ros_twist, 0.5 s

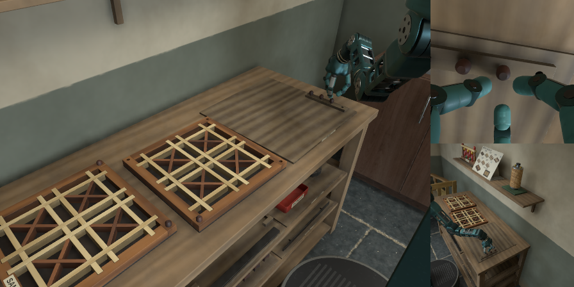R 444 -421 73, 0 1 -100, -94 34 1, 27, tips 0 -21 152, 19 11 152, -19 11 152. Base. Camera -98 803 745, 57 -56 -60, -70 -71 0

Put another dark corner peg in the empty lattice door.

twist: {linear: {x: 0.001, y: -0.009, z: -0.012}, angular: {x: 0.00, y: 0.00, z: 0.00}}
gripper: {position: 0.027}
thumb: {thumb_x: 0.000, thumb_y: 0.000, thumb_z: 0.000}
index: {index_x: 0.000, index_y: 0.000, index_z: 0.000}
middle: {middle_x: 0.000, middle_y: 0.000, middle_z: 0.000}
cmd_vel: {linear: {x: 0.000, y: 0.000}, angular: {z: 0.000}}
